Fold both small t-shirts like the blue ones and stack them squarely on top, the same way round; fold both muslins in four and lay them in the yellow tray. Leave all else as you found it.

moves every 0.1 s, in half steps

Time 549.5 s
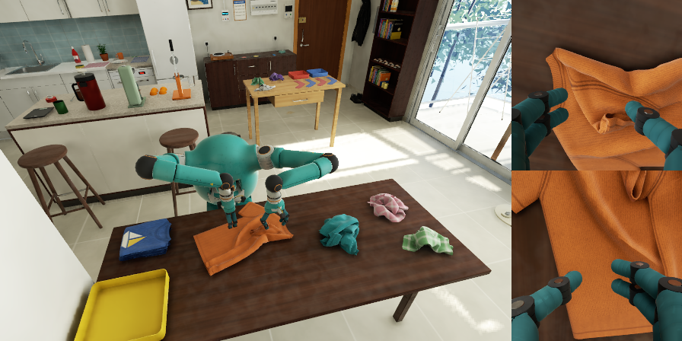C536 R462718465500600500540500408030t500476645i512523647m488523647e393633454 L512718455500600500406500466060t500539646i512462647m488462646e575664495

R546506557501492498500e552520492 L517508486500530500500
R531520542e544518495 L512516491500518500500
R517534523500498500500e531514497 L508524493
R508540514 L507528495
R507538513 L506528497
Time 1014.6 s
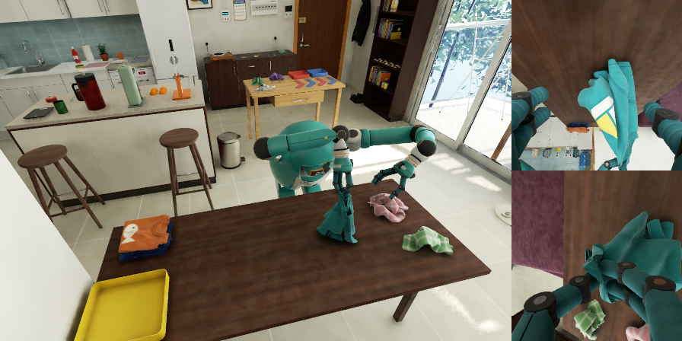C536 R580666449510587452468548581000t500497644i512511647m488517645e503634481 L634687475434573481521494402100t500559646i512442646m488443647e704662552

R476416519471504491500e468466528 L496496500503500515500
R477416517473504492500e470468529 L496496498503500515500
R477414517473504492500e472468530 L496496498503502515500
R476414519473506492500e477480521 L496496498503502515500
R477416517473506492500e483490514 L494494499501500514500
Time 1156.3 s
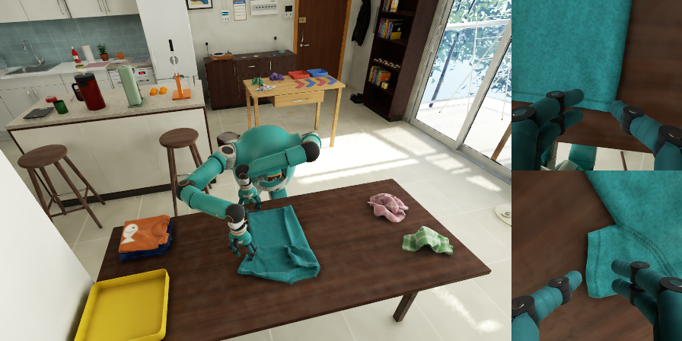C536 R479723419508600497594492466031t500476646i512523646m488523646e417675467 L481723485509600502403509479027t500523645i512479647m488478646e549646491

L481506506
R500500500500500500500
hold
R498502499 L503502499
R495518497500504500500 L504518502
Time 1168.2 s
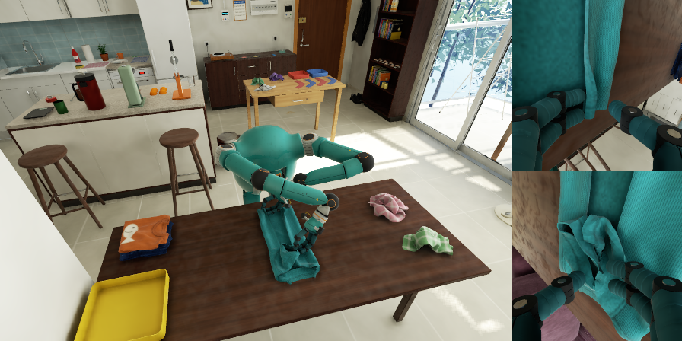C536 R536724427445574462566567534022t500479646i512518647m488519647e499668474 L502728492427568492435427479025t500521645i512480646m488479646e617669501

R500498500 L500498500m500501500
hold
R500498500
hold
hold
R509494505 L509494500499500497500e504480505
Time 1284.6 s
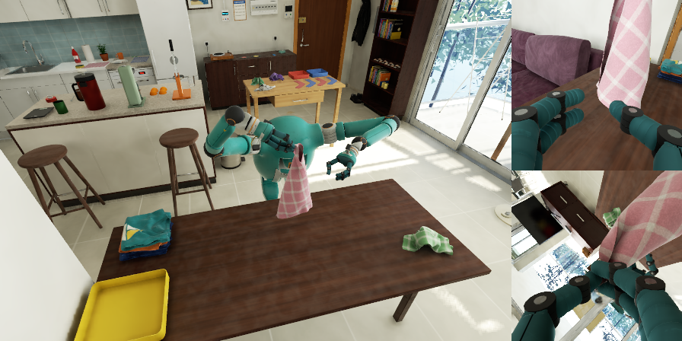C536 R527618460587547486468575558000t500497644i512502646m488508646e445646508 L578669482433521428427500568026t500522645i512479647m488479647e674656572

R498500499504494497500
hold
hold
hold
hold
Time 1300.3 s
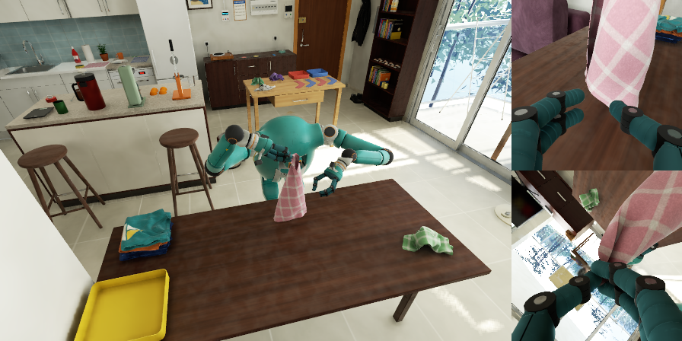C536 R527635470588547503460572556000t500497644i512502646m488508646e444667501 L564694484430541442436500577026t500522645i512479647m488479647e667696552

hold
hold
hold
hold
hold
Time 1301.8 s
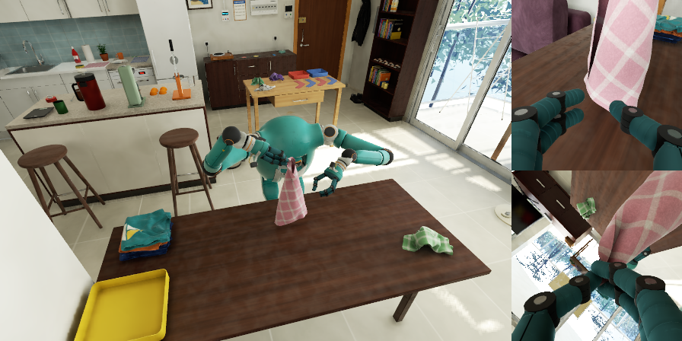C536 R521640469586550498460571558000t500497644i512502646m488508646e440669504 L564694484430541442436500577026t500522645i512479647m488479647e667696552

R454542497500512512500
R454542497500512512500e457502533
R455538496501512510500 L500500500502498501500
R465530497502510508500 L497498496509490505500
R478522499502506505500 L494498494517480511500
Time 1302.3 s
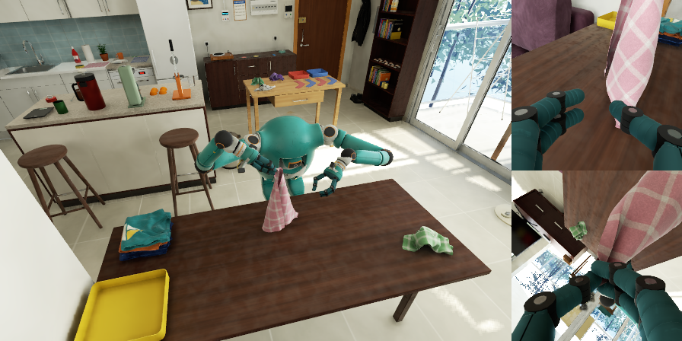C536 R511650468581558490460566563000t500497644i512502646m488508646e430670512 L564694484432542440432495573026t500522645i512479647m488479647e667696551

R485518499500504504500 L495498493520474513500
R485518499502506505500 L495498493523474513500
R484518500502506505500 L494498494523474513500
R482518499500506504500 L495498493521474512500
R483518498500506504500 L495498493520474513500
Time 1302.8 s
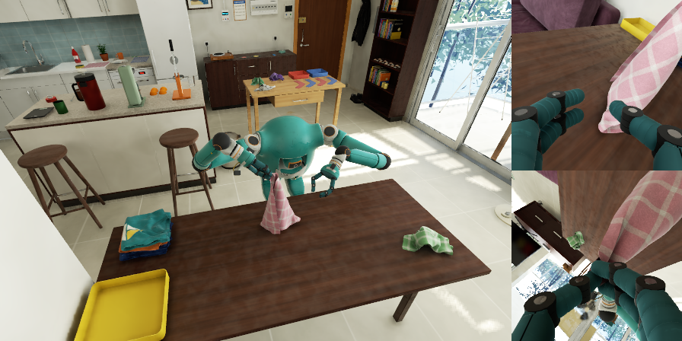C536 R506655467578561486460565565000t500497644i512502646m488508646e426671516 L563693482441546434419473552026t500522645i512479647m488479647e661698545

R483518498503506504500 L495498493522474514500
R485518499503504504500 L495498493522474514500
R484516500500504504500 L495498493521474512500
R484518500500506504500 L494498494521474512500
R482518499503506504500 L495496493523474513500
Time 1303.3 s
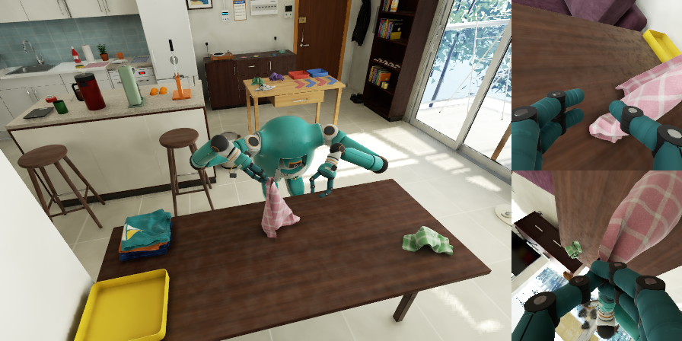C536 R502660467575564483461562568000t500497644i512502646m488508646e422671520 L562693480451554431415454524026t500522645i512479647m488479647e655698537

R482518499503506504500e487490520 L495496493522474514500
R483518498502506505500 L495498493520474513500e477488476
R485516499500506504500 L495498493521474512500e474486477
R484516500500506504500 L495494493521476512500
R482520499503506504500 L495498493522476514500
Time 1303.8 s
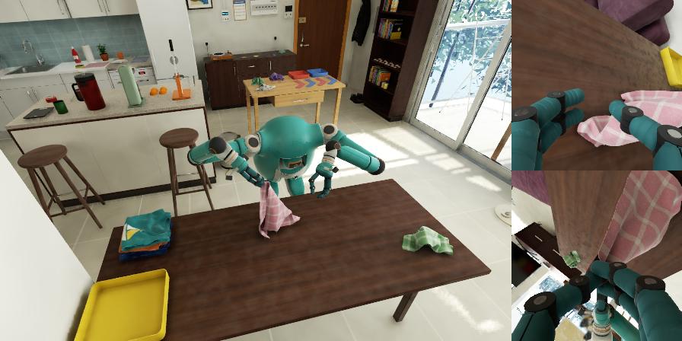C536 R498665467571568480463560571000t500497644i512502646m488508646e418668526 L560692478460562432419441494026t500522645i512479647m488479647e647696530

R483518498503504504500e489502517 L496498491522474514500
R485518499500504504500e491506513 L493498492523474513500
R484518500500506504500e491506513 L493496492521474512500
R482518499502506505500e494500511 L495498493520474513500
R485516499502506505500e493500512 L496496491520474513500
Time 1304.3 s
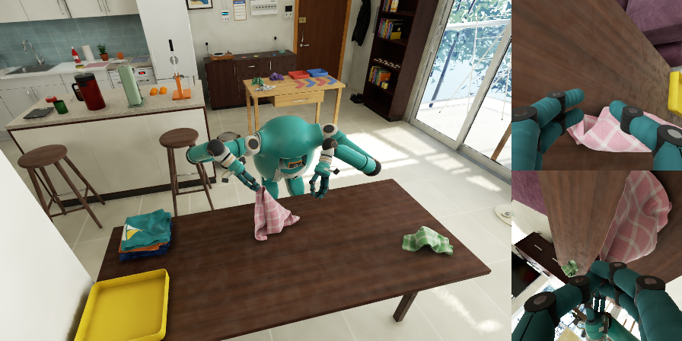C536 R493670466567571478464558573000t500497644i512502646m488508646e416668529 L559692476467571437433436463026t500522645i512479647m488479647e640693525

R485518499503506504500e493502512 L496498491523474513500
R482518499501506503500e491506513 L493496492523476513500
R482518499500506504500e492508510 L495498493522474514500e485480490
R485518499502506505500e494508506 L496496491520474513500e493470492
R487518499502504505500e495512504 L499498490521474512500e493476492
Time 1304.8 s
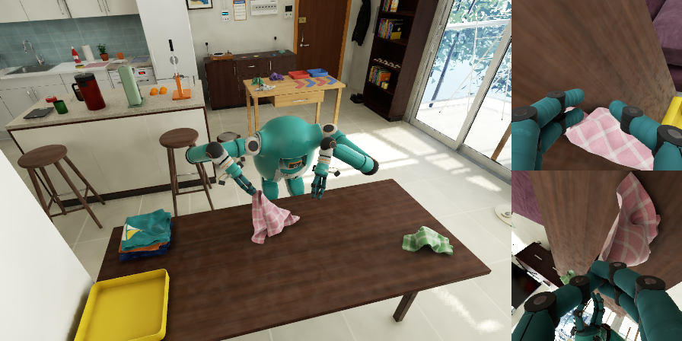C536 R489675466563573475466555576000t500497644i512502646m488508646e414670532 L558692473472579446452439436026t500522645i512479647m488479647e634689521

R482518499503506504500e494516503 L494496490520474513500e490474492
R470532497507508504500e494528503 L486500488518474510500e482470490
R459542496511508506500e493528505 L480498482515474506500e469470485
R455546496512510507500 L475498479515474506500e469468485
R453546495512510507500 L475500479513472505500e468462487
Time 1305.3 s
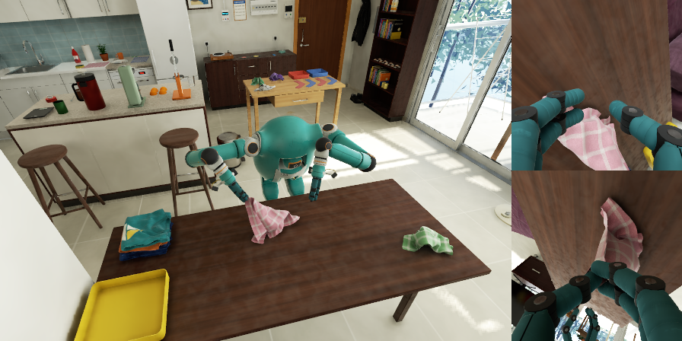C536 R479684465557578476470548582000t500497644i512502646m488508646e412676534 L554692469478585453475448418026t500522645i512479647m488479647e628681518

R455546496515510506500 L478498479513472505500e466470488
R455546496515510506500 L476498478513474505500e457478488
R455548496512510507500 L476500478513474505500e460474489
R455546494512510507500 L477498480513472505500e467466493
R455546496514510508500 L477500480513472505500e463474493
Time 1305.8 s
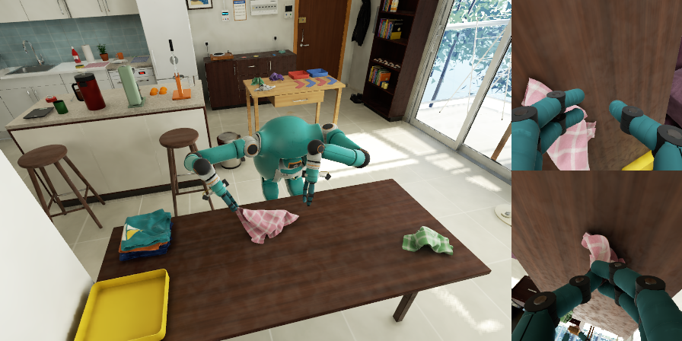C536 R467697463551584481475535590000t500497644i512502646m488508646e411680536 L547692464486590460500459409026t500522645i512479647m488479647e618673515

R455542496512510507500 L476496478513474505500
R455546496512508507500 L476498478513474505500
R457544495512508507500 L478500481513474505500
R472526496507506504500 L488502489508484502500
L496500495502494501500
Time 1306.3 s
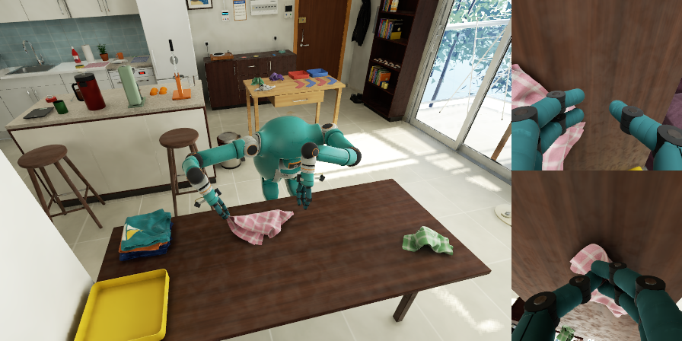C536 R457707462546587485480526594000t500497644i512502646m488508646e410682537 L542692459490594467519469407026t500522645i512479647m488479647e607669514

hold
R502500501
hold
hold
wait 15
R503500499 B500499500
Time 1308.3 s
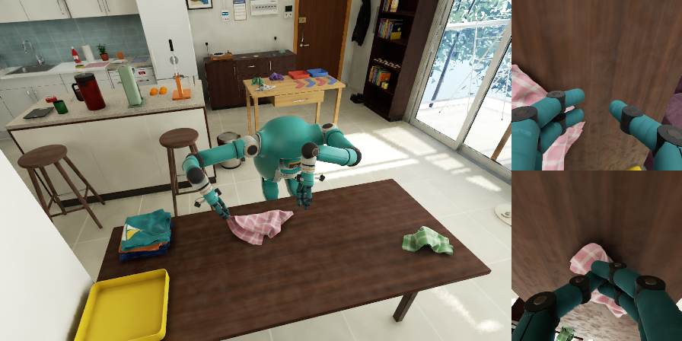C536 R457706462546588485480526594000t500497644i512502646m488507646e410682537 L543691459489594466520469407026t500522645i512479647m488479647e607669514

R506500501 B500497500
R508500502 B500496500
R507500504 B501495500
R511500504 B501494500
R514500503 B501493500
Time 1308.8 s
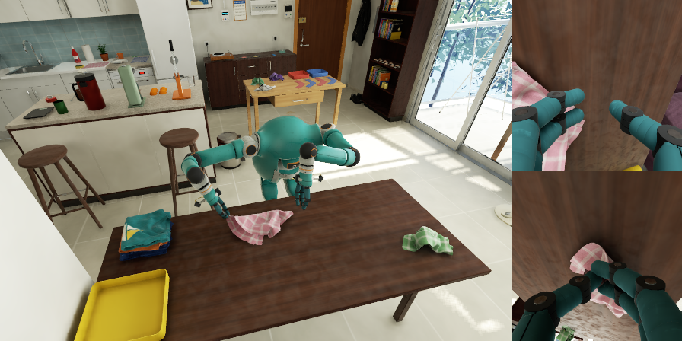C536 R457706462546588485480526594000t500497644i512502646m488507646e408682537 L540691459489594466520469407026t500522645i512479647m488479647e605669513

R516500504 B501492500
R517500507 B501491500
R519500506 B501489500
R521500507 B502488501
R523500508 B502488501
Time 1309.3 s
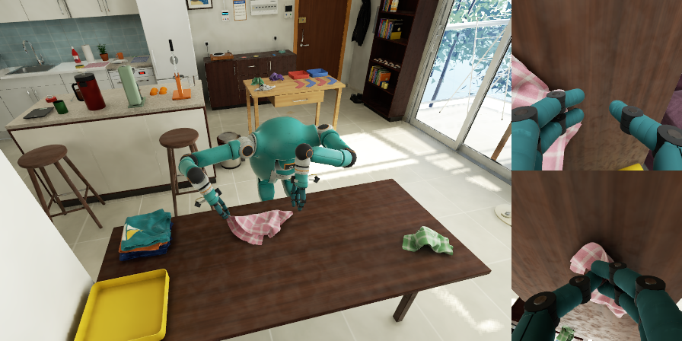C536 R457706462546588485480526594000t500497644i512502646m488507646e403682535 L535691457489594466520469407026t500522645i512479647m488479647e600669512

R526500507 B502487500
R527498508e500488500 B502486500
R528498511e499488502 B502485500
R528500511501500498500 B502485500
R531500510 B502485500
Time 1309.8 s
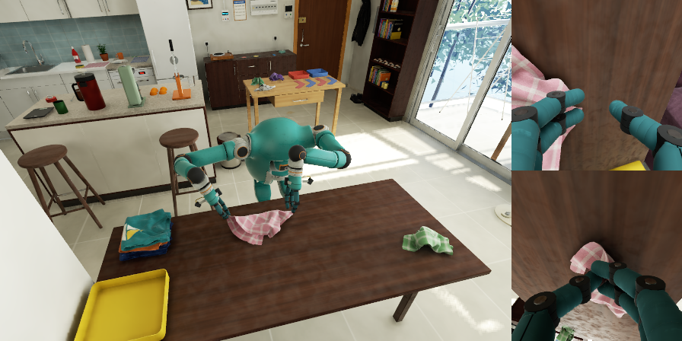C536 R458706462546588486480526595000t500497644i512502646m488507646e396681532 L528692454489594466520469407026t500522645i512479647m488479647e593669509

R531500510 B502484501
R531500510 B502483501
R533500511 B502483500
R533500511 B502483500
R534498509 B502483500
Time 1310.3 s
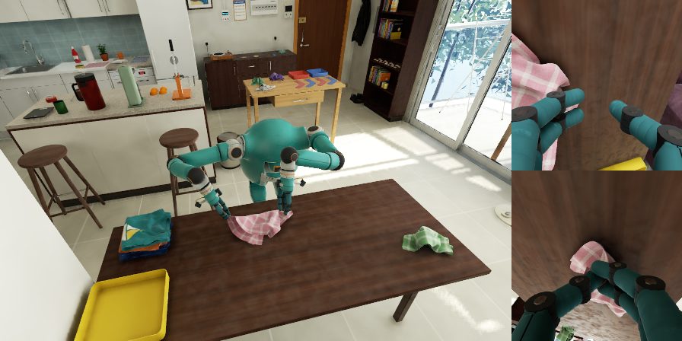C536 R458707462546587486480526595000t500497644i512502646m488507646e388679527 L520691451490594466520469407026t500522645i512479647m488479647e584669506

R533500511 B502483500
R533500511 B502483500
R533500511e504492493 B502484501
R531498510 B502484501
R531498510 B502484500
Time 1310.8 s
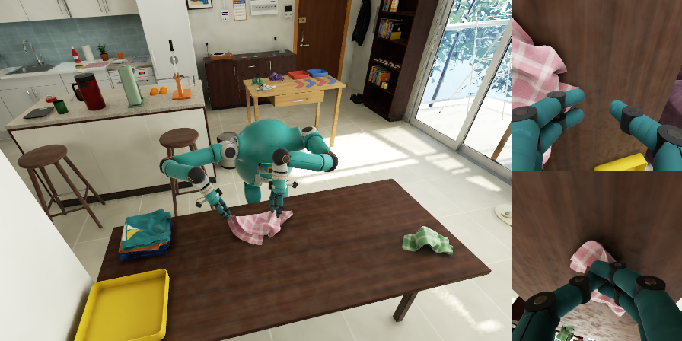C536 R458706462546587486480526595000t500497644i512502646m488507646e382678521 L512691448490594466520469407026t500522645i512479647m488479647e576668504

R531502510 B502485500
R529500509 B502485500
R529500509 B502486500
R525500509 B502487500
R523500508 B502487501
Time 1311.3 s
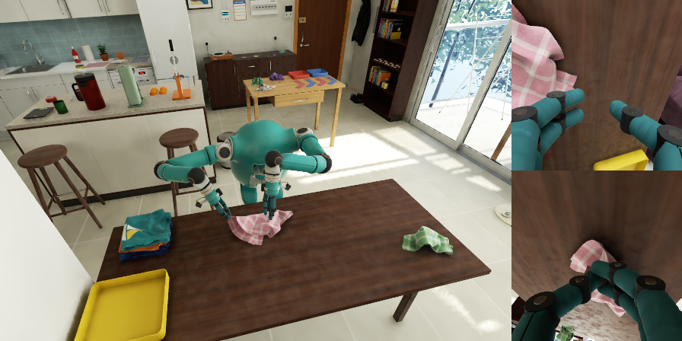C536 R458707462546587486480526595000t500497644i512502646m488507646e376680515 L504692446490594466520469407026t500522645i512479647m488479647e569668501

R523498508 B502488501
R521500507 B501489500
R519500506 B501491500
R517500507 B501492500
R516500504 B501492500
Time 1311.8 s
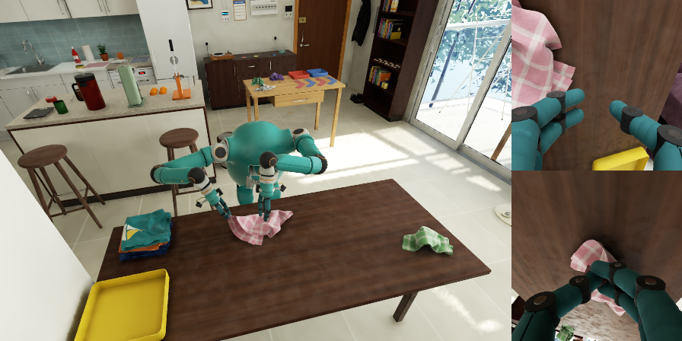C536 R459706462547587486480526594000t500497644i512502646m488507646e373681509 L499691444490594466520469407026t500522645i512479647m488479647e563668499

R512500502 B501493500
R510498503 B501495500
R507500504 B500496500
R505500503
R502500501
